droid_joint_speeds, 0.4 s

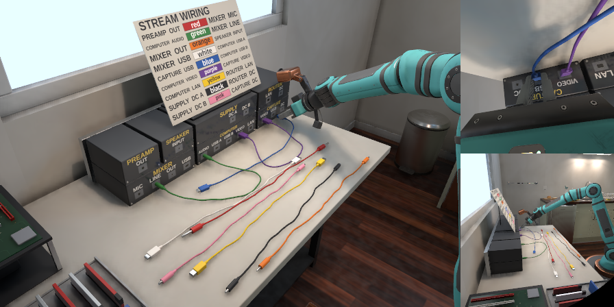R joints 31 20 100 60 28 -77, 872 -383 38, 76 2 -65, 0 100 2, 17. Camera 201 656 677, 56 -62 -56, -74 -67 0

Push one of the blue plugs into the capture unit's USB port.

[0.00, 0.00, 0.00, 0.00, 0.00, 0.00, 1.00]
